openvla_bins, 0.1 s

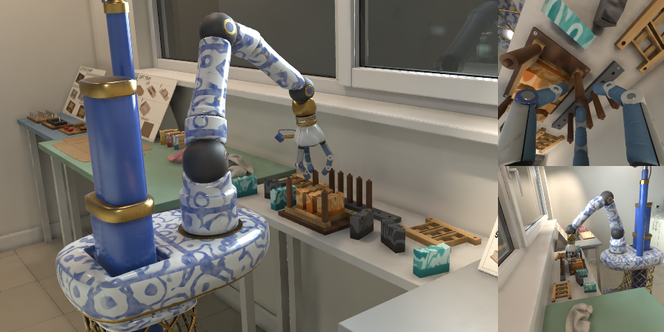R 196 16 1778, 18 93 32, 72 -35 60, 44, tips 0 -30 147, 25 15 146, -26 15 146. Base. Camera 627, -5 -96 -27

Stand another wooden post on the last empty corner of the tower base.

134 117 122 129 131 129 78 128 129 128 127 128 128 129 128 128 128 128 128
